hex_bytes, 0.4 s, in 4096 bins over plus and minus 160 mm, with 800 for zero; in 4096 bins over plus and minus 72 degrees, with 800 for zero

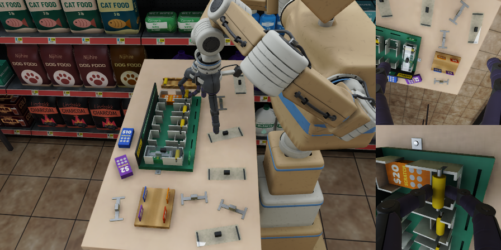R -63 977 1131, -37 93 5, 92 37 -10, 11, tips 0 -14 145, 0 14 146. L 24 640 663, 0 100 0, 19 0 -98, 126, tips 0 75 146, 0 -74 147. Base. Camera 1051, -4 72 69, 100 6 0

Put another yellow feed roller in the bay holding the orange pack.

7FE827879800800800FFF800800800800800800800800800800800800000800800800800800800800800800
